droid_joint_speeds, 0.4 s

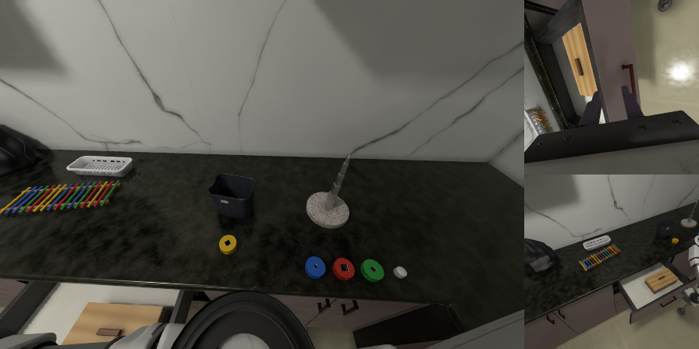R joints -72 91 -113 66 -87 104 -117, 214 550 856, 50 -30 -81, -80 20 -56, 36. Torso joints 681. Base. Head -14 43. Camera 250 -20 1478, 71 -17 -68, -24 -97 0

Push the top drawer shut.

[-0.59, -0.44, -0.39, -0.76, -0.35, -0.04, -0.02, 0.68, 0.000, 0.000, 0.000, 0.000, 0.00, 0.00]
